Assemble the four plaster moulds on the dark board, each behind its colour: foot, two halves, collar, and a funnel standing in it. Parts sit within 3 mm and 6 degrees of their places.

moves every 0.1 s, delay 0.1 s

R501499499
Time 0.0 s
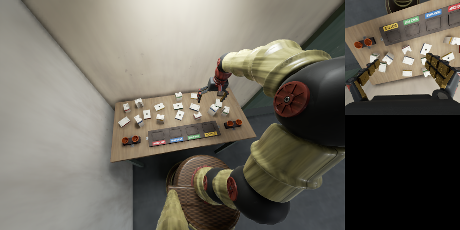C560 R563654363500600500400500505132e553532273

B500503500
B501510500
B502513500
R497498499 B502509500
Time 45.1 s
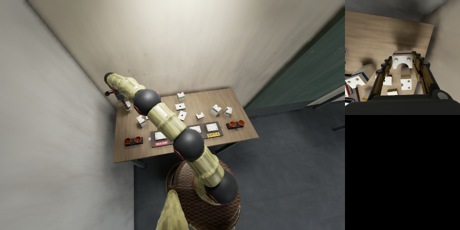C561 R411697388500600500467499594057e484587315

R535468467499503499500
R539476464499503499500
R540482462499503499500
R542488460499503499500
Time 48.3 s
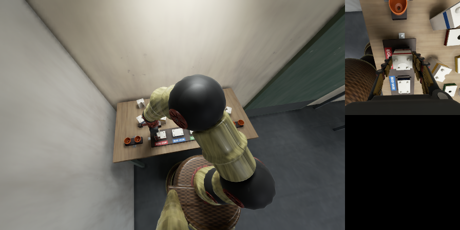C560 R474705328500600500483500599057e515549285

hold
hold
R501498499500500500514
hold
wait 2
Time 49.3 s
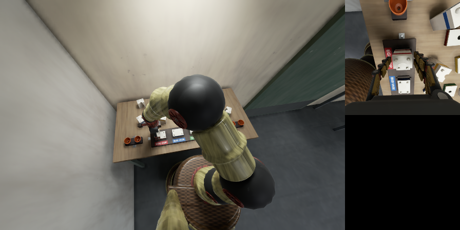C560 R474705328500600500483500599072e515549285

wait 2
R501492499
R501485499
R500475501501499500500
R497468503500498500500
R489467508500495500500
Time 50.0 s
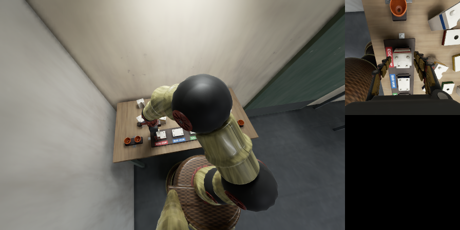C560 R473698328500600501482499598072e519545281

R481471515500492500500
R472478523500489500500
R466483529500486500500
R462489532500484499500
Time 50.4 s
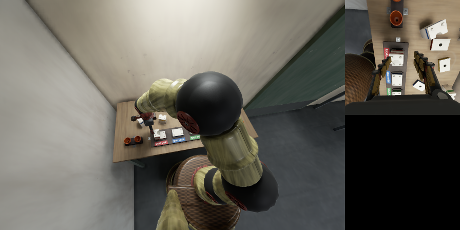C560 R464688336500600500470500595072e516546284

R462493532500484500500
R463499531500484500500
R466503529500485501500
R472509523501488501500
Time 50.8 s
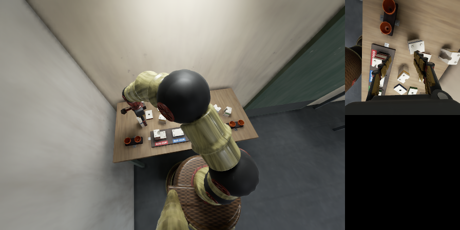C561 R448686350501600499448501586072e506553293

R480513516501492501500
R490513508501495501500
R497510503
hold
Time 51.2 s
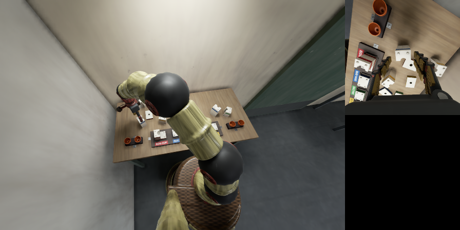C561 R441692356501600500439501579072e501559297

R501500499
hold
hold
hold
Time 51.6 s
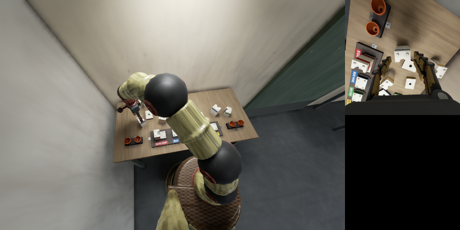C561 R440693356500600500439500579072e500559298

R501504499
R501511498
R501520498
R501524499500500500478
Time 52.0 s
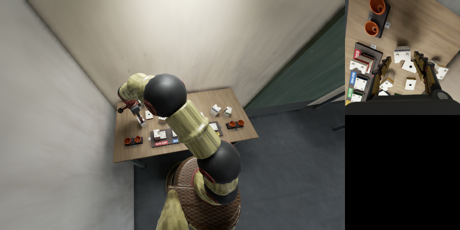C561 R440695356500600500439500579072e499561298

R501520499
R501512499
R501503499
hold
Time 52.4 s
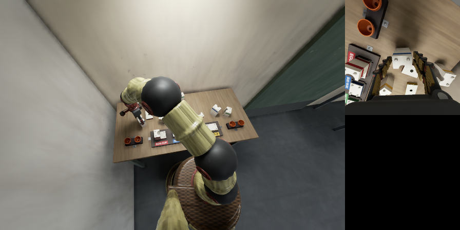C561 R440705356501600500439500579061e497565301

hold
hold
hold
hold
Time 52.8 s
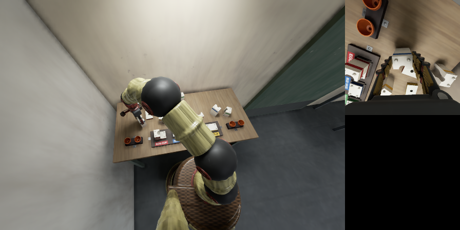C561 R440705356501600500439500579058e497565301

hold
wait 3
R501489499
R502480498
R507465497501501500500
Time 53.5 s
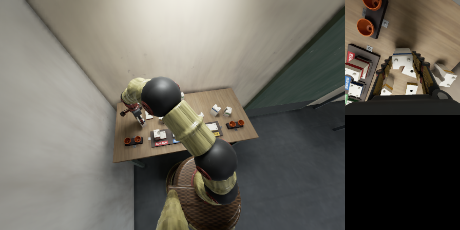C561 R441704356501600500439500579058e497565300

R514455494500502500500
R523450491500504500500
R533454488500507500500
R542463485500509499500
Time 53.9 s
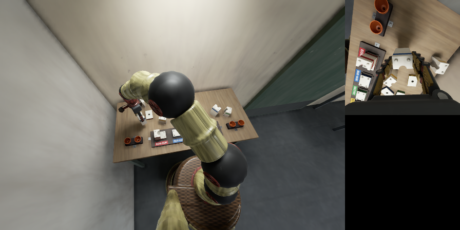C561 R446687354500600501442499581058e506554294

R548471484499510499500
R552479482499510499500
R555485482499511500500
R556490480500511499500
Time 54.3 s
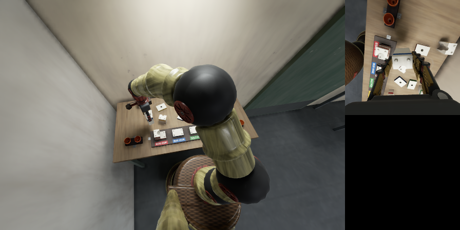C561 R464675348500600501453499588058e520543284

R556494480500511499500
R556499480500512499500
R555505481499512499500
R551513483499510499500
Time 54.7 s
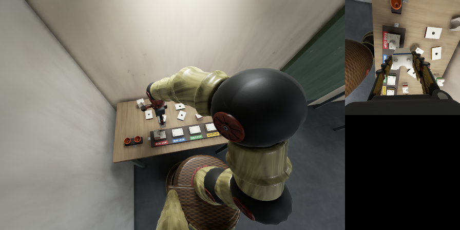C560 R487673340499600501469499595058e534537273

R545521485500509499500
R534528488500507499500
R522530492500504499500
R512526495500502499500
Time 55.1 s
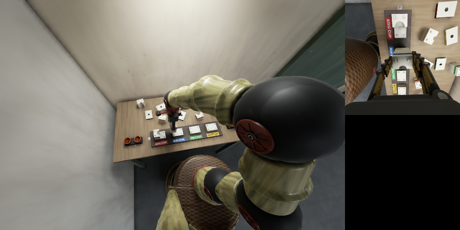C560 R505683334500600500482500598058e538538272

R505517498
R502506499
hold
hold
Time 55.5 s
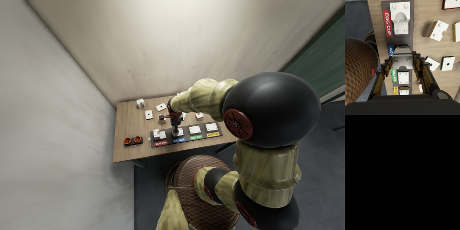C561 R507690333500600500483500599058e537539274

hold
hold
hold
R500499499
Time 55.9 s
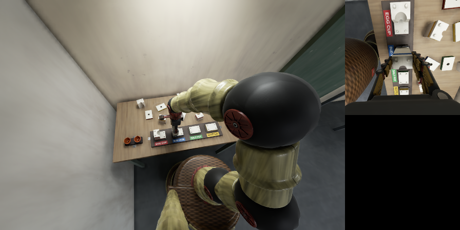C560 R507690333500600500483500599058e537539274

hold
R501499499
hold
hold
hold
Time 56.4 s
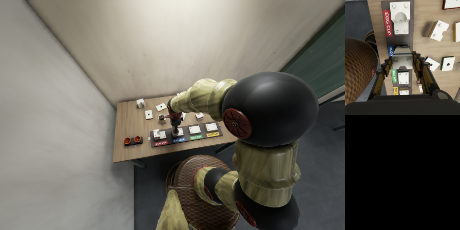C560 R507691333500600500483500599058e537539275

R501498499
R501500499
R501502498
R501503498
R501503499
R501503499
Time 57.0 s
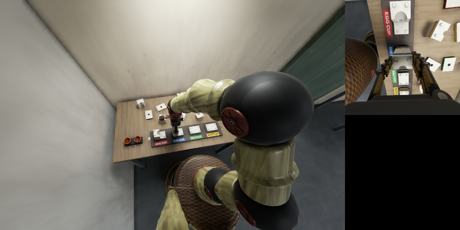C560 R507692333500600500483500599058e537540276

R501502499
R500501499
hold
hold
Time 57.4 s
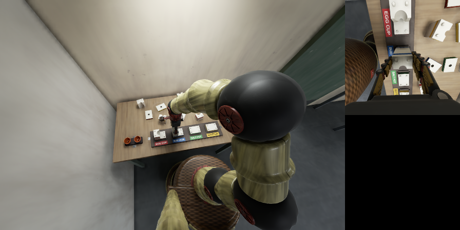C560 R507694333500600500483500599058e536541277

R501498499
hold
hold
hold
R501498499500500500513
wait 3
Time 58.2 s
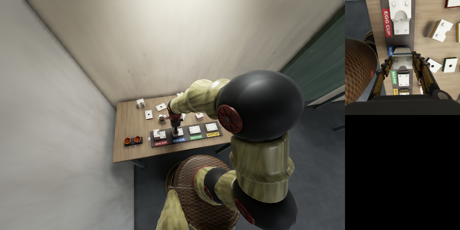C560 R507694333500600500483500599058e536541277

R501499499
hold
hold
hold
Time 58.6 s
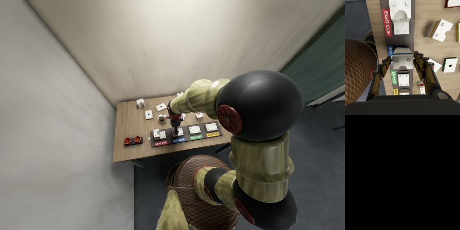C560 R507694333500600500483500599071e536541277

R501491499
R501482499
R501468499
R500458500500499500500
